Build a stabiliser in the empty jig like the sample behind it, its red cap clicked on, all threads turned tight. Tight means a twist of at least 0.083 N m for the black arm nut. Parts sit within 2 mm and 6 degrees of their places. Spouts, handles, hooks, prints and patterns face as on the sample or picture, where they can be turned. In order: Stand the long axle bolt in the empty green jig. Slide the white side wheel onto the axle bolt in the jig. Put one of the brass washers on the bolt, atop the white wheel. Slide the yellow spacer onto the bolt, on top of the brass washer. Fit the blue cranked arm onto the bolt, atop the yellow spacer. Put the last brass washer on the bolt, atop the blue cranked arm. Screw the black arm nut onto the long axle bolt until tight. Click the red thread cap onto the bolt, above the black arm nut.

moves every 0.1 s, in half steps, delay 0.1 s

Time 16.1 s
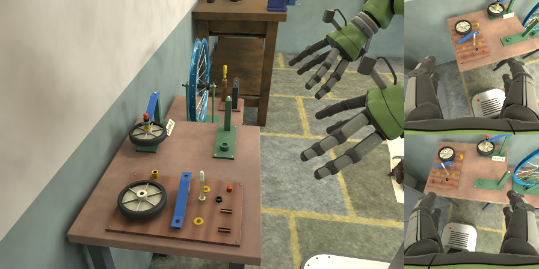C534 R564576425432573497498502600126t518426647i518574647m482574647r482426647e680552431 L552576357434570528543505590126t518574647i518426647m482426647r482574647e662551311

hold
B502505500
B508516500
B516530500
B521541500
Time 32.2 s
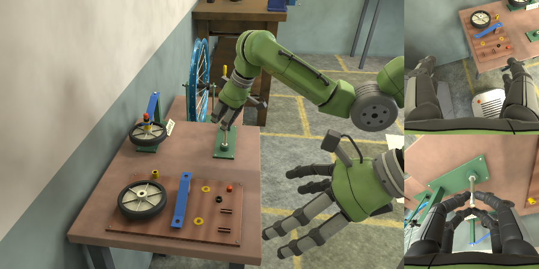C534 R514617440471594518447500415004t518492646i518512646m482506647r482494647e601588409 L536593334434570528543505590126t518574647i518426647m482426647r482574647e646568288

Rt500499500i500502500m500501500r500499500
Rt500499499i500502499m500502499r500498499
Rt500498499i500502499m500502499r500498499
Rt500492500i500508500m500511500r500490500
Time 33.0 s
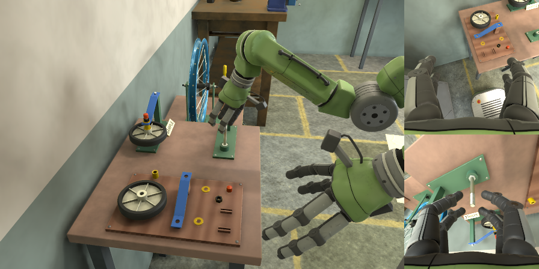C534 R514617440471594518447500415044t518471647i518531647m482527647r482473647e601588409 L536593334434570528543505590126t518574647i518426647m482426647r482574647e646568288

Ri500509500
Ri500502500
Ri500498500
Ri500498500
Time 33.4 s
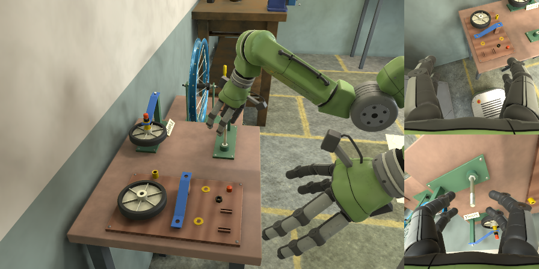C534 R514617440471594518447500415061t518462647i518539647m482538647r482462647e601588409 L536593334434570528543505590126t518574647i518426647m482426647r482574647e646568288

hold
hold
hold
R500490500500498500500t500495500i500505500m500505500r500495500
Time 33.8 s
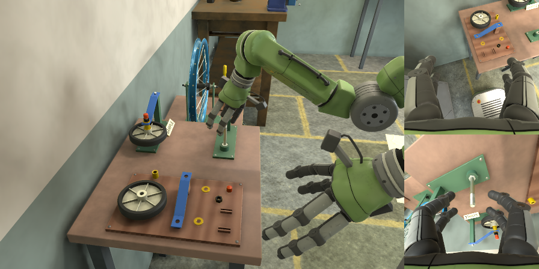C534 R514617440471594518447500415060t518462647i518538647m482538647r482462647e601588409 L536593334434570528543505590126t518574647i518426647m482426647r482574647e646568288

R500470500500496500500t500489500i500511500m500511500r500489500
R495450495500494500500t500484500i500516500m500516500r500484500
R488434484500492500500t500482500i500518500m500518500r500482500
R478438469500490498500t500483500i500518500m500519500r500481500
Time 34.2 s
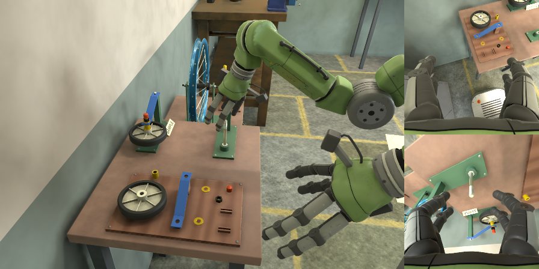C534 R513608438470594517451500413090t518447647i518553647m482552647r482448647e597585410 L536593335434570528543505590126t518574647i518426647m482426647r482574647e646568288

R468454456500490498500t500481499i500518499m500519499r500481499
R456478441500490498500t500487500i500516499m500516499r500484499
R444502427498488498500t500492500
R434516418498486500500t500495500i500505500
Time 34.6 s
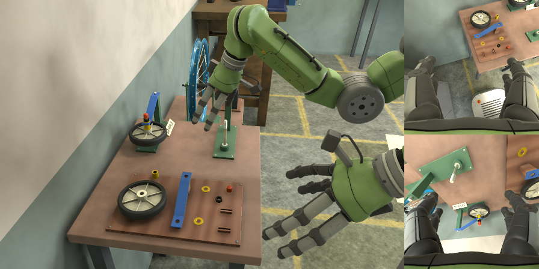C534 R504603426471595514458501409126t518428647i518573646m482573646r482427646e588582409 L536593334434570528543505590126t518574647i518426647m482426647r482574647e646568288

R432526414498486500500t500498499
R433530412500486500500
R433530412498486500500
R433530410498486500500
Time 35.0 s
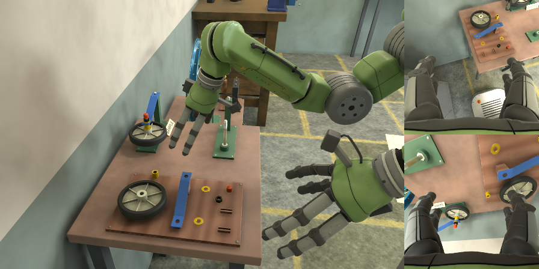C534 R489609408470595511467501406126t518426646i518574646m482574646r482426646e578580404 L536593334434570528543505590126t518574647i518426647m482426647r482574647e646568288

R431530411498486500500
R434530414498486500500
R436528416498486502500
R443528425498486502500
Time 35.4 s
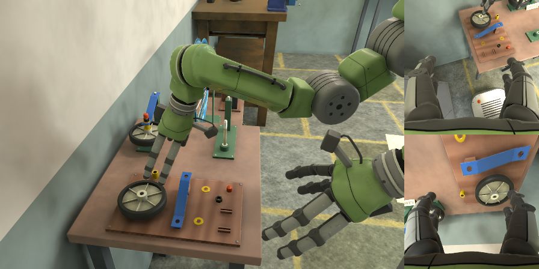C534 R475615390470595508476501403126t518426646i518574646m482574646r482426646e567575398 L536593334434570528543505590126t518574647i518426647m482426647r482574647e646568288

R453526440498488502500
R468526460498492500500
R483530478
R495528493
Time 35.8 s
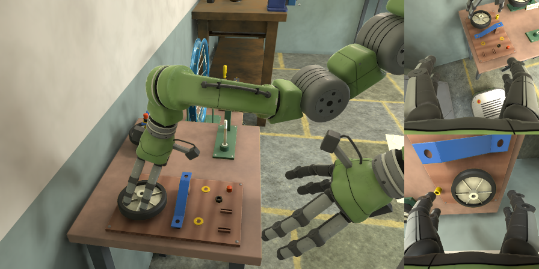C534 R467621380471595506482500402126t518426646i518574646m482574646r482426646e560571394 L536593334434570528543505590126t518574647i518426647m482426647r482574647e646568288

R500518498
R500506500500500502500
hold
hold
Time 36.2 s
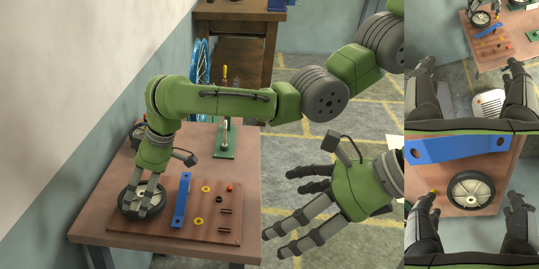C534 R467624379470595506482500402126t518426646i518574646m482574646r482426646e560571393 L536593334434570528543505590126t518574647i518426647m482426647r482574647e646568288

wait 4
R502498502
hold
R502498502
hold
R502498502
hold
R502500502
R496512503
R488526504
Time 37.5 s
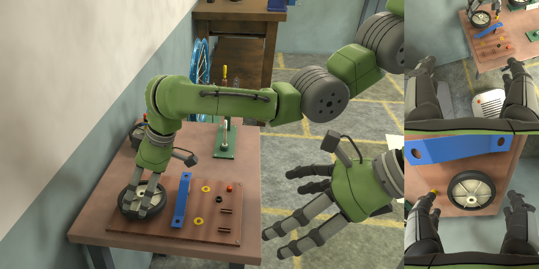C534 R467624380470595506482500402126t518426646i518574646m482574646r482426646e560571394 L536593334434570528543505590126t518574647i518426647m482426647r482574647e646568288

R486534504
R488536504t500504500i500497500m500497500r500503500
R494530503t500510500i500491500m500491500r500509500
R498522502t500513501i500488500m500488500r500512500
